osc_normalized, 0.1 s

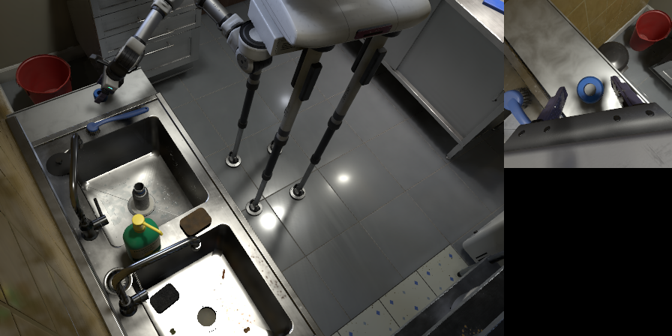R 772 -188 292, 51 -18 -84, -33 -94 0, 82. Base. Camera 831 927 1629, -32 -40 -86, -91 39 15

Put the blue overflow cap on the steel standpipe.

[-0.003, 0.000, -0.033, 0.011, -0.009, -0.001, 0.24, 0.000, 0.000, 0.000]
